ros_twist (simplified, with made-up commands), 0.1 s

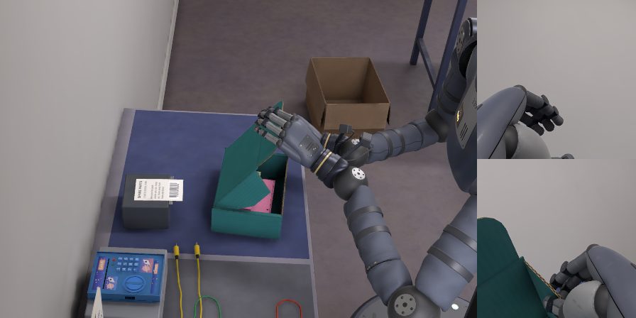R 543 -149 140, 93 33 -18, 37 -87 32, 0, tips 17 41 124, 22 58 126, 4 52 125, -12 49 121, -28 51 109. L 535 20 306, 71 -66 -24, -47 -19 -86, 38, tips 15 -20 125, 21 -73 126, 4 -73 125, -12 -74 121, -28 -75 109. Base. Camera 519 1294 1249, 5 -77 -64, -99 -11 5

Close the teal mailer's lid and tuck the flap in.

right_twist: {linear: {x: 0.000, y: 0.000, z: 0.000}, angular: {x: 0.00, y: 0.00, z: 0.00}}
right_gripper: {position: 0.000}
right_thumb: {thumb_x: 0.000, thumb_y: 0.000, thumb_z: 0.000}
right_index: {index_x: 0.000, index_y: 0.000, index_z: 0.000}
right_middle: {middle_x: 0.000, middle_y: 0.000, middle_z: 0.000}
right_ring: {ring_x: 0.000, ring_y: 0.000, ring_z: 0.000}
right_little: {little_x: 0.000, little_y: 0.000, little_z: 0.000}
left_twist: {linear: {x: 0.076, y: -0.195, z: 0.010}, angular: {x: 0.43, y: -0.26, z: -0.30}}
left_gripper: {position: 0.038}
left_thumb: {thumb_x: 0.000, thumb_y: 0.000, thumb_z: 0.000}
left_index: {index_x: 0.000, index_y: 0.000, index_z: 0.000}
left_middle: {middle_x: 0.000, middle_y: 0.000, middle_z: 0.000}
left_ring: {ring_x: 0.000, ring_y: 0.000, ring_z: 0.000}
left_little: {little_x: 0.000, little_y: 0.000, little_z: 0.000}
cmd_vel: {linear: {x: 0.000, y: 0.000}, angular: {z: 0.00}}
